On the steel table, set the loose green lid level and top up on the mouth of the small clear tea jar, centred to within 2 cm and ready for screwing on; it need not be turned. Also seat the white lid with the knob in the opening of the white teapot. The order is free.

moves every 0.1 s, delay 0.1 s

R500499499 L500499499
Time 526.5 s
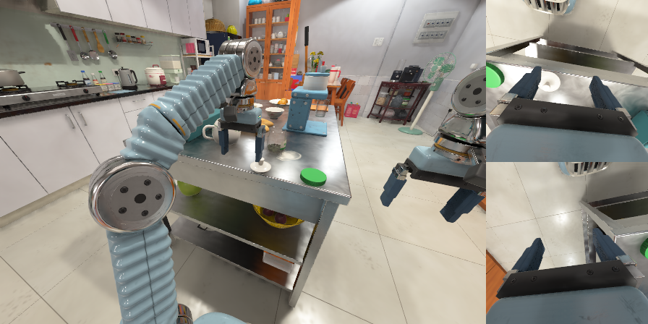C531 R593566314500600500408500539094e585539241 L500556353500600500408500539094e461539297

L505499498502501499500
L513500496505502497500
R499498499 L524500494509504494500
L534501492513506492500
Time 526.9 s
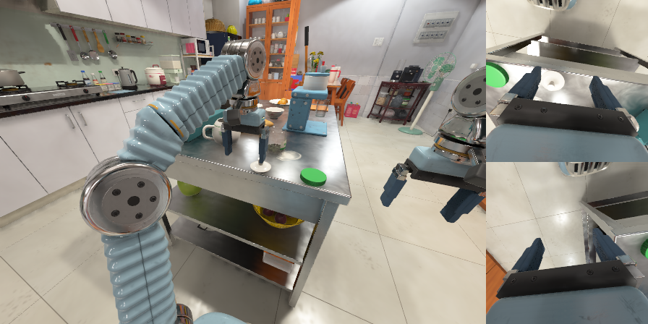C531 R593566313500600500408500539094e585539241 L505557352504600507409501542094e459538295

L541500490515507491500
L543499489516507490500
L543499488516507489500
L543499488516507489500
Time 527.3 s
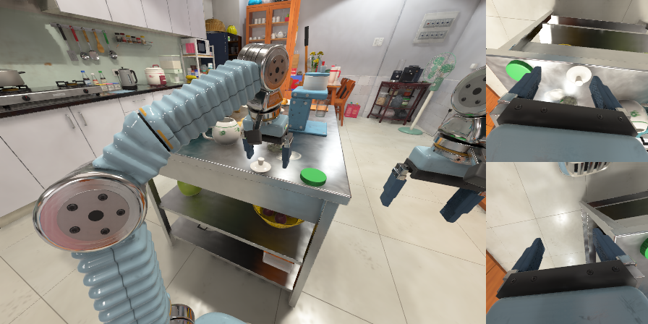C531 R593566314500600500408500539094e585539241 L523557348519594527414502551094e454537289

L542499489515507489500
L543499489515508490500
L540501491515507490500
L536502493514506491500
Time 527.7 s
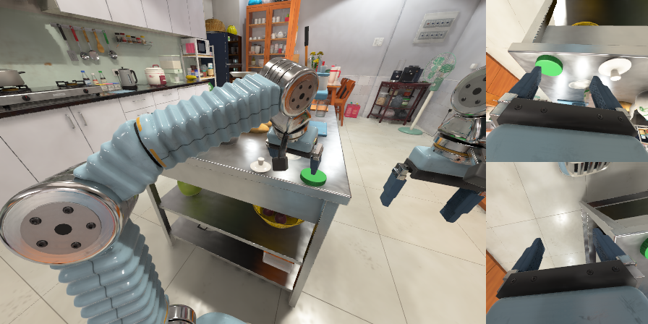C531 R593566314500600500408500539094e585539241 L541558344534583544420501560094e452537286

L527503496511505493500
L517503499507503495500
L508502501504502497500
L503501501
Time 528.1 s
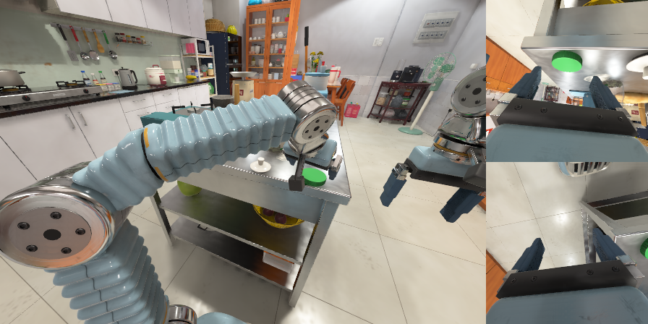C531 R593566314500600500408500539094e585539241 L549560344542575551423500564094e452536286

hold
hold
hold
hold
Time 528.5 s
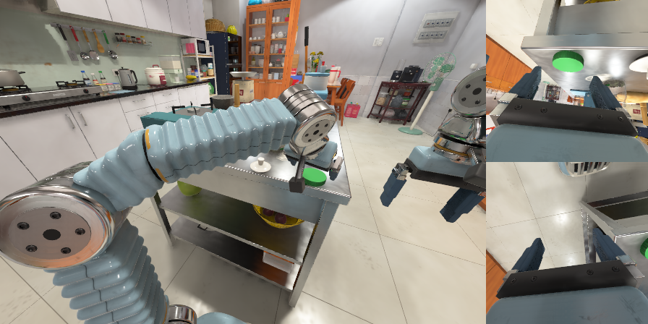C531 R593566314500600500408500539094e585539241 L549560344543574551423500564094e452536286

hold
L499498499
L499497499
hold
hold
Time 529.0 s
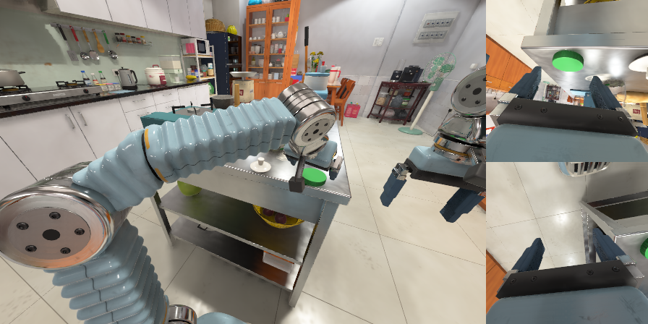C531 R593566314500600500408500539094e585539241 L549560344543574551423500564094e452536286

L500500500
L504506504
L508513509
L511518513
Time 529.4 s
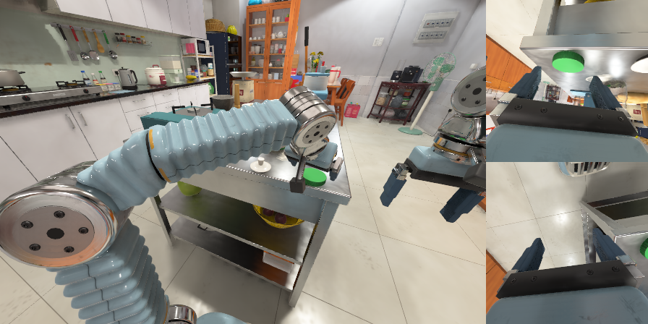C531 R593566314500600500408500539094e585539241 L551563346543575551423500564094e454536287

L511519513
L508514510
L504507506
L502503502
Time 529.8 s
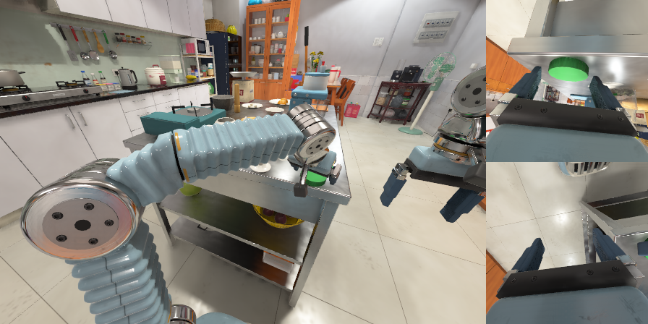C531 R593566314500600500408500539094e585539241 L554569351543575551423500564094e457536288

L501501500
hold
hold
L499498500500500499470
hold
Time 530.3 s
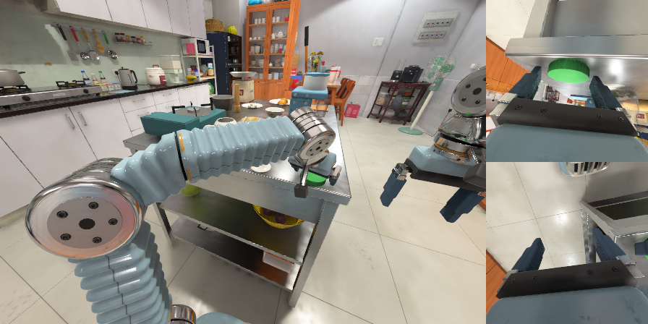C531 R593566314500600500408500539094e585539241 L555570351543574551423500564094e457536288

hold
L500499499
hold
hold
L500499499500500500493
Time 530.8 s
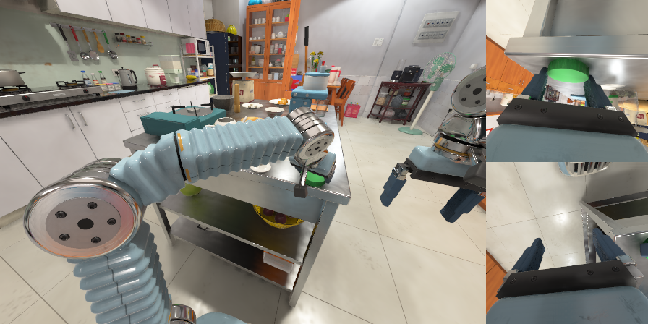C531 R593566314500600500408500539094e585539241 L555570351543574551423500564070e457536288

L500499499500500500504
hold
hold
hold
hold
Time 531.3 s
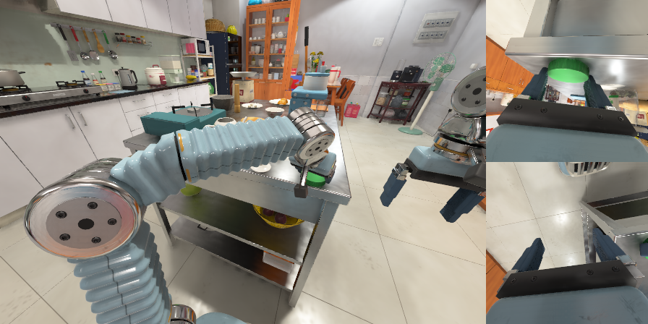C531 R593566314500600500408500539094e585539241 L555570351543574551423500564070e457536288

L498488501
L496476505501500500500
L492465515
L488460526502499499500
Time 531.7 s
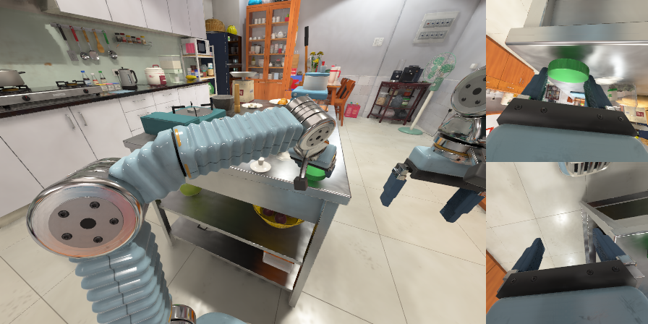C531 R593566314500600500408500539094e585539241 L553561354543574552423500564070e458537289

L483461535502498498500
L480466540502498498500
L477472545502498499500
L477477547502498499500
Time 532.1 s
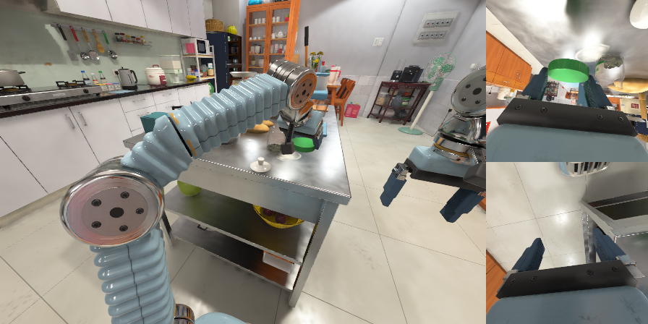C531 R593566314500600500408500539094e585539241 L545547370543572554422500562070e462538294

L477483547502498498500
L478488545502499498500
L480494540502499499500
L484499532502499499500
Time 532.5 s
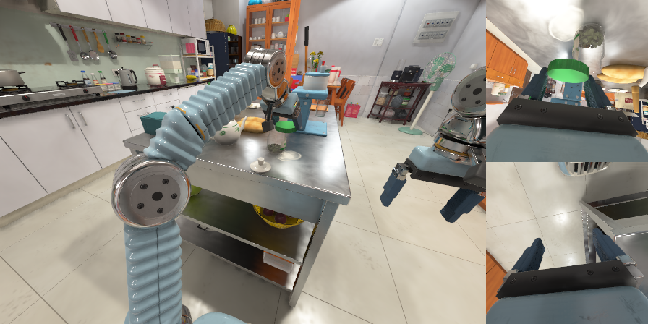C531 R593566314500600500408500539094e585539241 L536543389544570556421501561070e467540302

L489502522
L494502512501499499500
L497501506
hold
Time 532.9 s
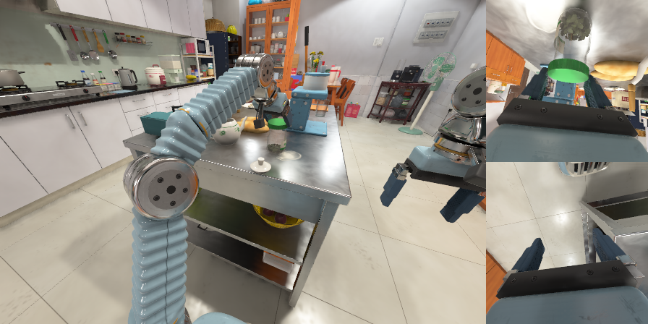C531 R593566313500600500408500539094e585539240 L533544396544569557420501560070e467542304

L499499500
hold
hold
hold
hold
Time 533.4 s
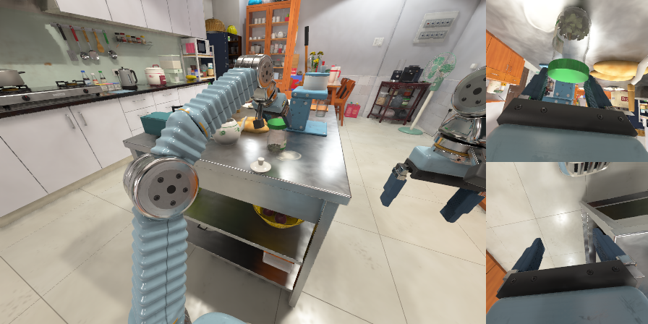C531 R593566313500600500408500539094e585539241 L533544396544569557420501560070e467542305

L499501497504500498500
L499504495507500495500
L499504495506500495500
L500505498504500497500
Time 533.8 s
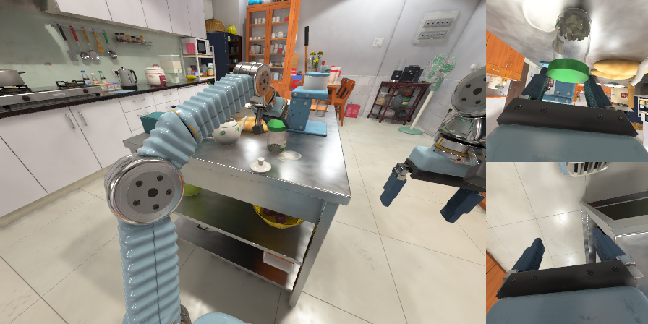C531 R593566313500600500408500539094e585539241 L533546395547563562420500560070e460540300

L502503502
L504501505500500500500
L504500505497500502500
L503501503494500505500
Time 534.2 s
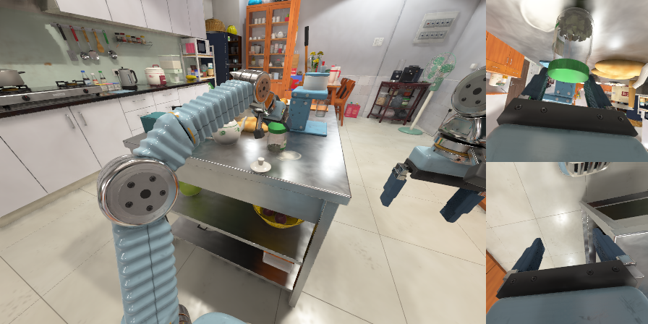C531 R593566314500600500408500539094e585539241 L534548397547563562420500560070e462540301

L502502501492500506500
L501504501492500507500
L499505500494500505500
L499504499
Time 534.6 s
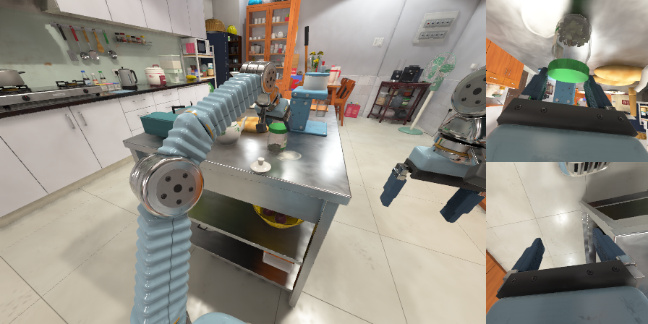C531 R593566314500600500408500539094e585539241 L535550397541573555420500560070e470543307

L499502499499500501500
L499501499
L500501499
hold
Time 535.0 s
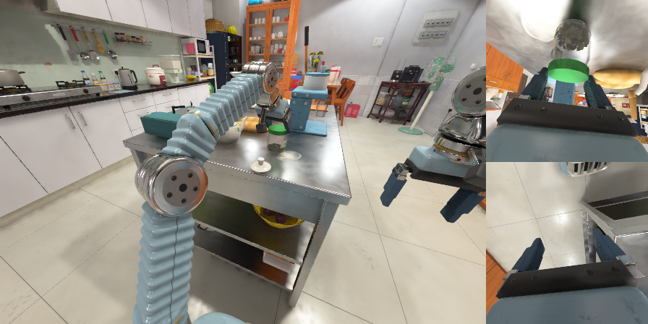C531 R593566313500600500408500539094e585539240 L535551397540574554420500560070e470543307

hold
L500500499499500500524
hold
hold
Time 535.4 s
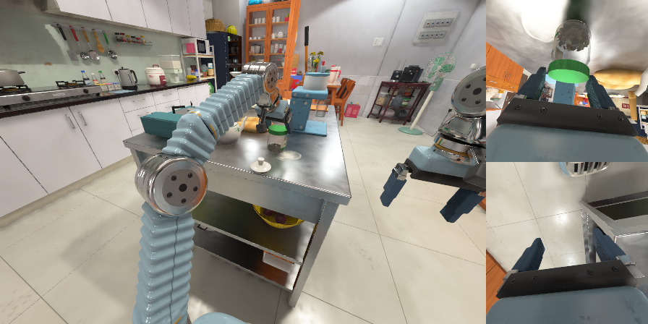C531 R593566314500600500408500539094e585539241 L535551397540574553420500560092e470543307

hold
hold
hold
L499497499
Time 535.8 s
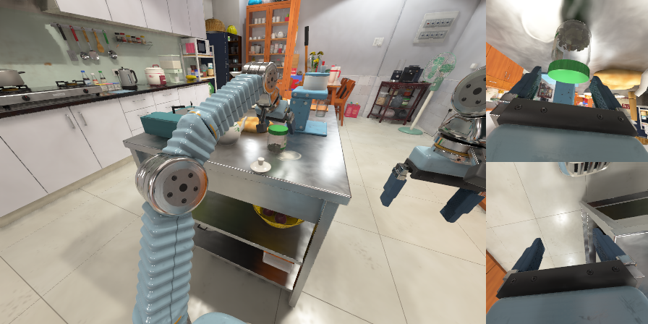C531 R593566313500600500408500539094e585539241 L535551397540574553420500560094e470543307

L496493495
L493488489501500500500
L487484478502497499500
L481484467503495498500
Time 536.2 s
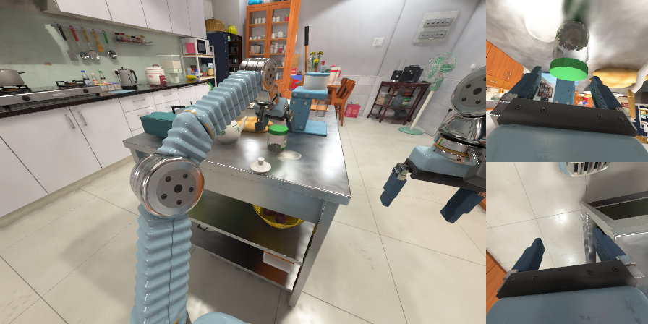C532 R591566314500600500408500539094e583539241 L531547393540574555419500559094e465541304

L478488459504493497500
L476494456504492497500
L476499455504492498500
L477504455504492498500
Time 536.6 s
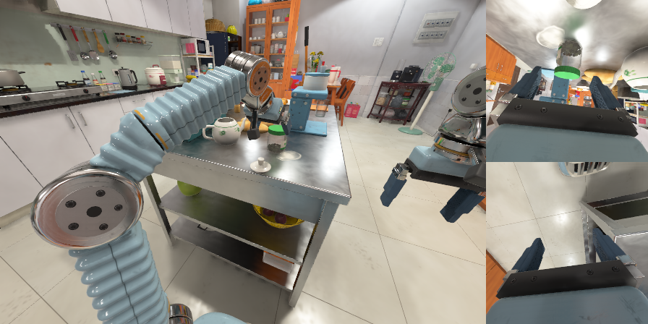C531 R593566314500600500408500539094e585539241 L523545375536568564413500550094e448538288

L478509456505493498500
L478513458504493498500
L481517465503493498500
L486519475503494498500
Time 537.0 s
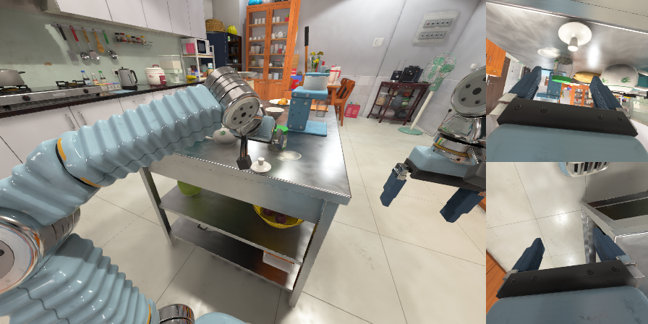C531 R593566314500600500408500539094e585539241 L514550358531562572408500540094e431541278

L493516488502496499500
L498511498
L501505502500499500500
L501502501500499500500
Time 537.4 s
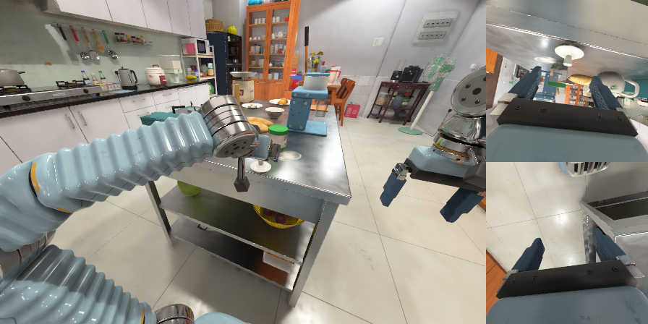C531 R593566314500600500408500539094e585539241 L513556355529560575407500536094e427542276

hold
hold
hold
hold
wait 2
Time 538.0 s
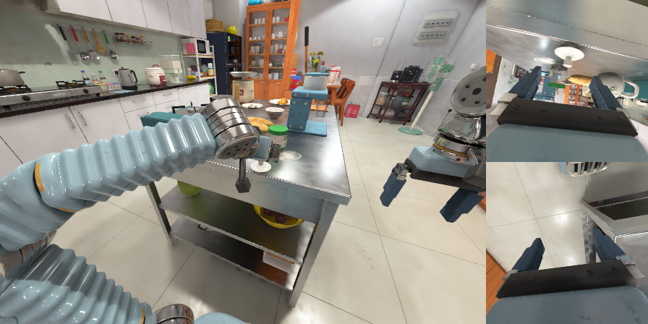C531 R593566314500600500408500539094e585539241 L513556356529560575407500536094e428542276

hold
L503505507500500500460
L507511515500500500460
L508515519500500500462
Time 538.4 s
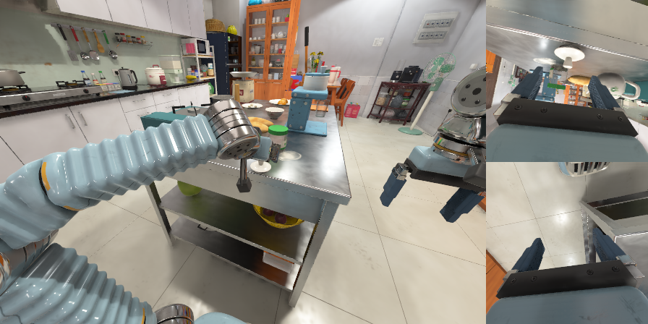C531 R593566314500600500408500539094e585539241 L514559359529560575407500536074e430542277

L508514518500500500500
L506511514
L503506509
L501502504
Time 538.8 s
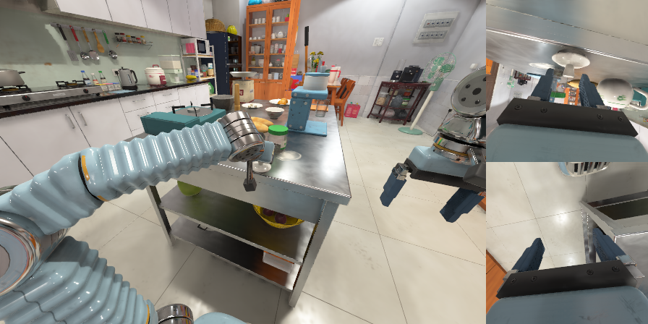C531 R593566314500600500408500539094e585539241 L517564365528560574407500536051e433540279

L500500501
L500499500
hold
hold
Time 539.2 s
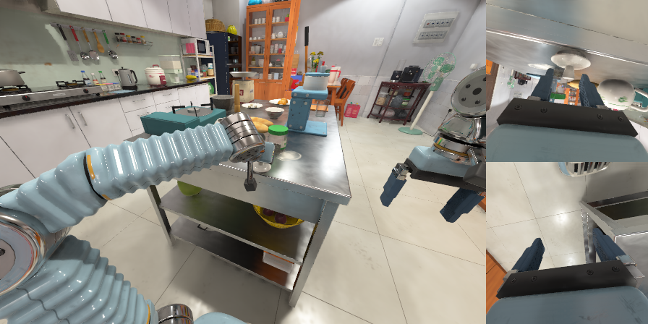C531 R593566314500600500408500539094e585539241 L517564366529560575407500536051e433540279

hold
L500498499500500500463
hold
L500499499
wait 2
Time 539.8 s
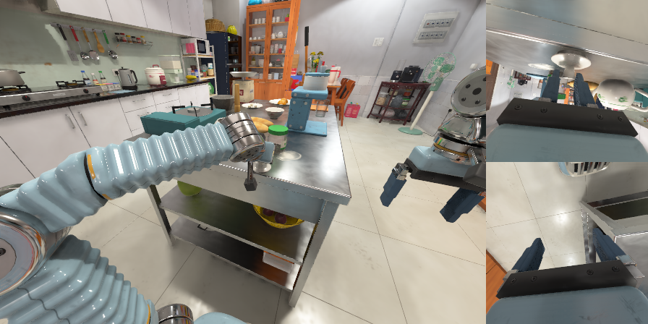C531 R593566314500600500408500539094e585539241 L517564366529560574407500536021e433540279

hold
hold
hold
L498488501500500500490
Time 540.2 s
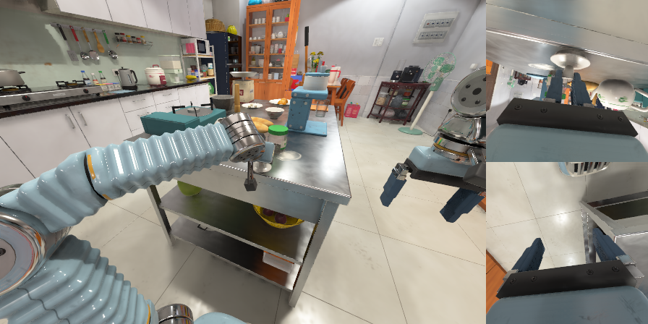C531 R593566314500600500408500539094e585539241 L517564366529560574407500536021e433540279

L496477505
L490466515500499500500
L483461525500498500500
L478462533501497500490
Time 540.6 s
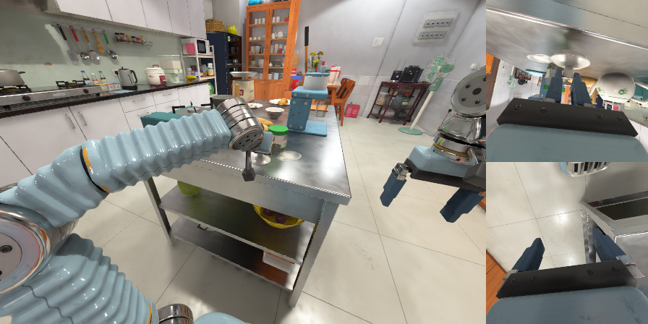C531 R593566314500600500408500539094e585539241 L514554370528561574406500535022e436540281

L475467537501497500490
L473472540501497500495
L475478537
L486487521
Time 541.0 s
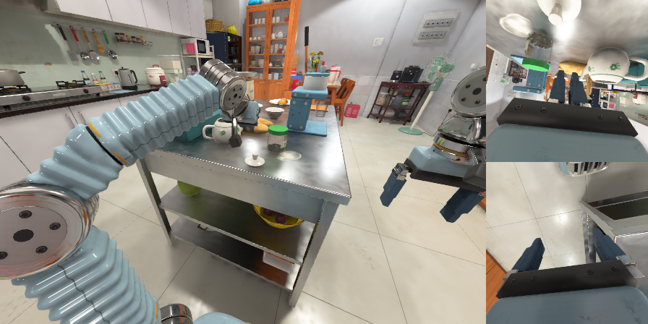C531 R593566314500600500408500539094e585539241 L503542386525561575405500532013e443539286

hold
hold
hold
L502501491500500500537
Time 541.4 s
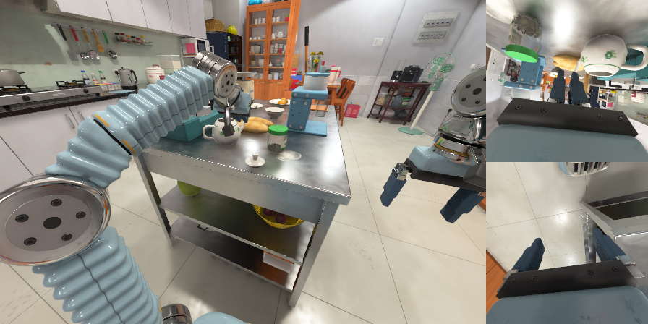C531 R593566314500600500408500539094e585539241 L501540389525560576405500531013e443539287

L504503480
L506503466
L508504456500499500500
L509510453
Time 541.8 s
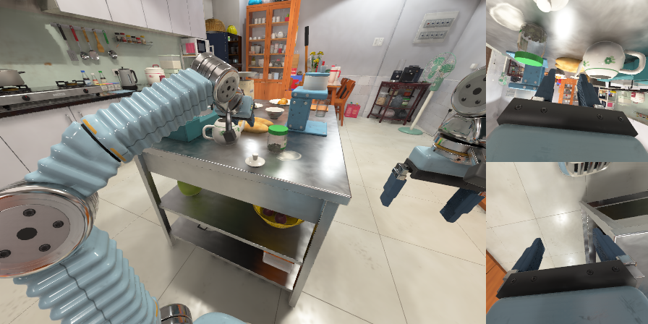C531 R593566313500600500408500539094e585539241 L503541379525560576405500531050e437539282

L509517456500499500500
L508524465
L507525476
L505519489
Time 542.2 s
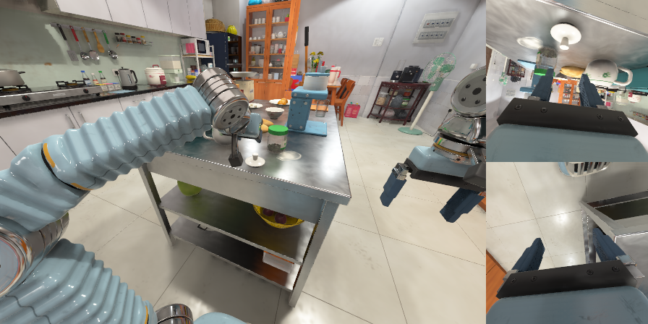C531 R593566314500600500408500539094e585539241 L507550363524560577405500530050e430541276

L503512497499499500500
L502506500
L501502500500500500500
hold
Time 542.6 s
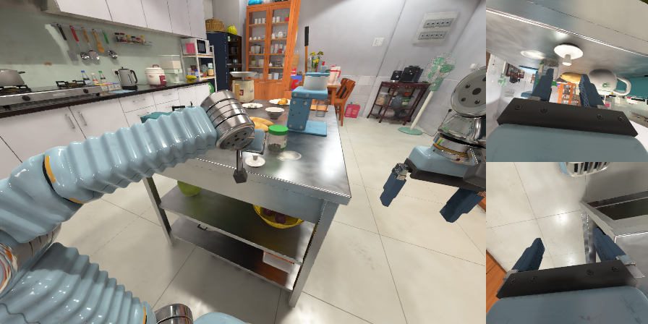C531 R593566314500600500408500539094e585539241 L508555362523560577404500529050e430541276

hold
hold
L502503504
L504507510
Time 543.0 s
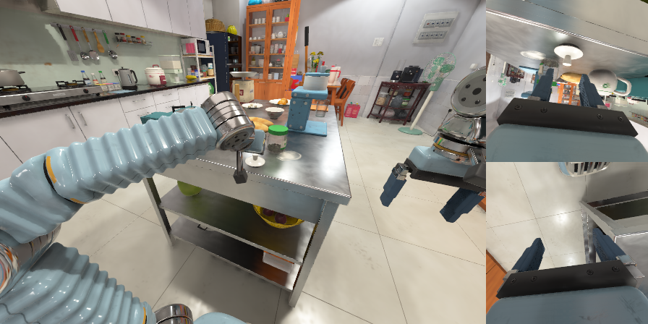C531 R593566314500600500408500539094e585539241 L508555362523560577404500529050e430541276

L506512516
L507515519
L506514518
L505511514
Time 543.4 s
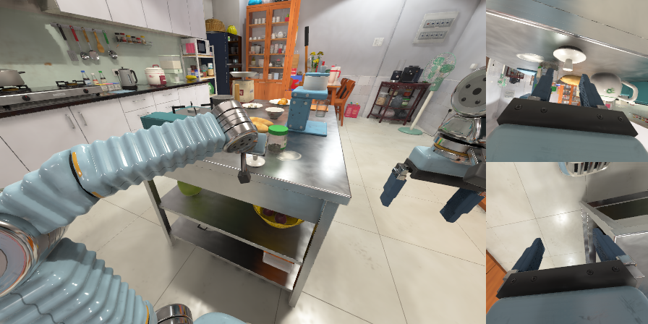C531 R593566314500600500408500539094e585539241 L511561370523560576404500529050e434540279

L503506509
L502503505
L500501502
hold
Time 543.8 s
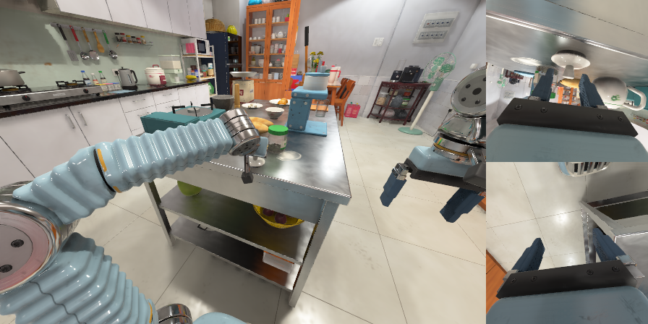C531 R593566314500600500408500539094e585539241 L512564373523560576404500529050e436540280

hold
L500498500
hold
hold
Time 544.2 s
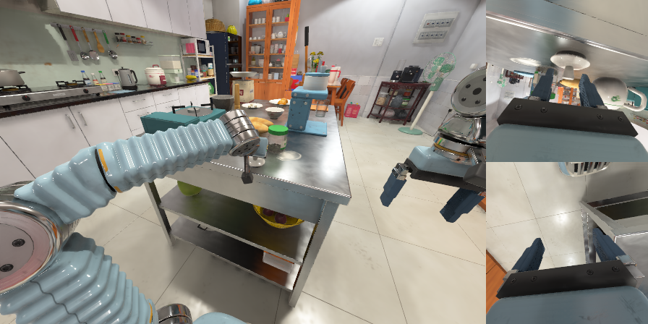C531 R593566314500600500408500539094e585539241 L512564374523560577404500529050e436540281

L500498499500500500463
hold
hold
L499499499
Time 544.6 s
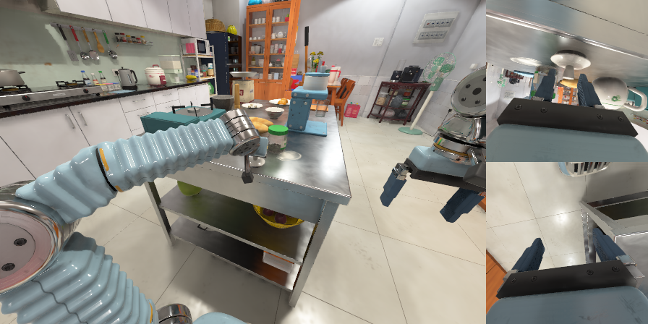C531 R593566314500600500408500539094e585539241 L512564374523560576404500529029e436540281

hold
hold
hold
L500499499500500500492
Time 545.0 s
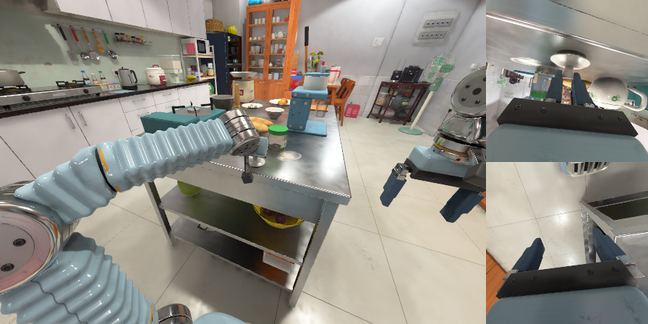C531 R593566314500600500408500539094e585539241 L512564374523560577404500529020e436540280

hold
hold
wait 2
L497488503
L494476507
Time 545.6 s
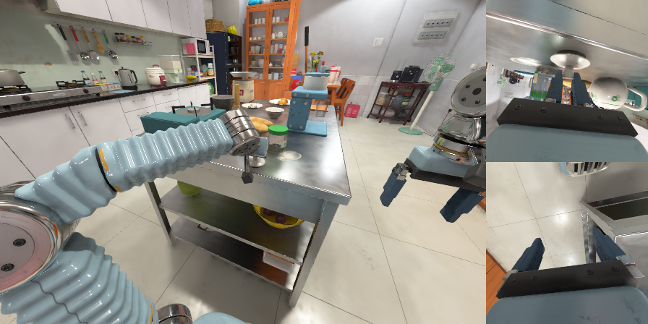C531 R593566314500600500408500539094e585539241 L512564374523560576404500529020e436540281

L488463516500499499500
L483457525
L479456532
L476459535501499500500
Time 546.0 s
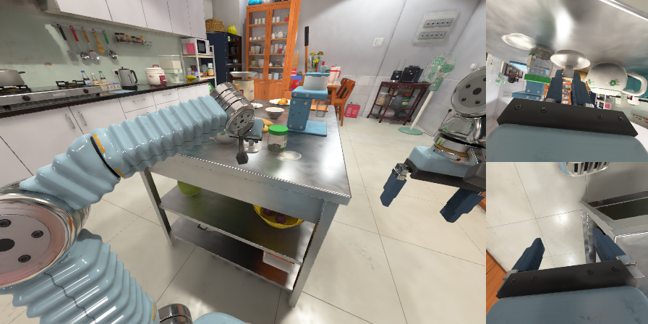C531 R593566314500600500408500539094e585539241 L507549382523561576404501529020e440539284

L473464539
L471469542501499500500
L470478544501498500500
L470486544
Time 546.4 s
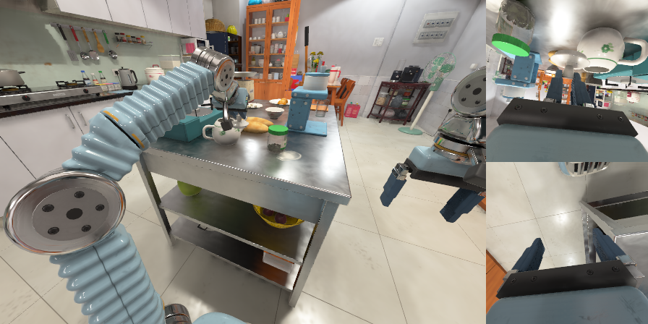C531 R593566314500600500408500539094e585539241 L495535399522561576404500528020e450539294

L473495539
L478501532
L485503520
L491502511
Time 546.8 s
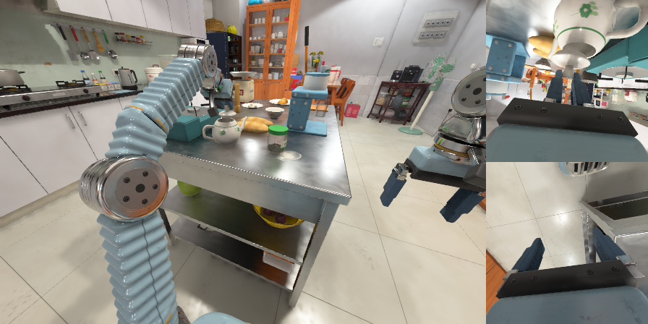C531 R593566313500600500408500539094e585539240 L485535414521561577404500527020e455542304

L496500505
L499500502500499500500
hold
hold
